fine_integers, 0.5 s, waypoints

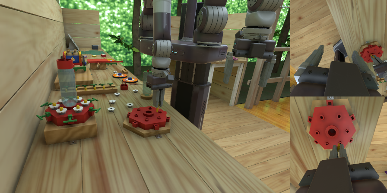R 317 146 115, 0 -1 -100, -97 24 0, 10. L 236 425 266, 1 0 -100, 57 -82 0, 94. Base. Camera 819 589 405, -64 -67 -37, -73 68 4
31676,14556,11455,19270,-24700,120,1039,23609,42455,26632,-29954,-9406,-154,9400,0,0,0

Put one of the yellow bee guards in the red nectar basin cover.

31597,15746,10012,19399,-24642,12,46,23630,42427,26633,-29952,-9405,-149,9400,-19,6,1
